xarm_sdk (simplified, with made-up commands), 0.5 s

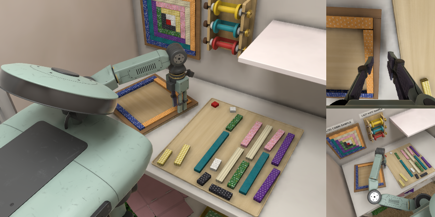R 713 81 65, 0 0 -100, -27 -96 0, 35. Base. Camera -198 -526 939, 62 47 -63, 56 -82 -6
arm.set_servo_cartesian([712.7, 80.7, 65.2, 180.0, 0.0, -15.8])
arm.set_gripper_position(246)
base.move(0.0, 0.0, 0.0)

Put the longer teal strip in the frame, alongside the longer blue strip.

arm.set_servo_cartesian([674.0, -43.5, 64.1, 179.9, -0.2, -7.4])
